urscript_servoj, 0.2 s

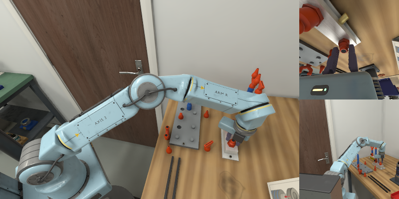R joints 12 64 -37 56 -121 -83 -33, 666 -307 68, -1 -1 -100, 22 -98 1, 26. Torso joints 584. Camera 263 -406 633, 35 64 -69, 81 -57 -12
servoj([0.2088, 1.1247, -0.6541, 0.9700, -2.1158, -1.4417, -0.5719])
rq_move(163)
set_torso([0.584])

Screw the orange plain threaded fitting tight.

servoj([0.2287, 1.1269, -0.5997, 0.9353, -2.1689, -1.4472, -0.9913])
